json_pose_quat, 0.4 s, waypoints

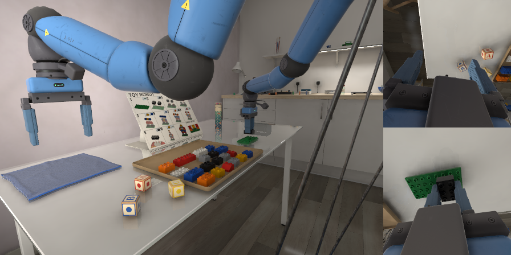R 542 -489 50, 0 0 -100, 12 -99 0, 30. L 508 373 183, 0 0 -100, 0 -100 0, 94. Base. Camera -17 484 276, 70 -69 -19, -70 -71 -3
{"right": {"position": [0.542, -0.489, 0.050], "rotation": [0.001, 0.998, 0.059, -0.001], "gripper": 0.030}, "left": {"position": [0.508, 0.373, 0.183], "rotation": [0.000, -1.000, 0.000, 0.000], "gripper": 0.094}, "base": [0.000, 0.000, 0.000]}

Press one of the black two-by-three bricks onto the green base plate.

{"right": {"position": [0.544, -0.490, 0.034], "rotation": [0.002, 0.998, 0.060, -0.001], "gripper": 0.001}}
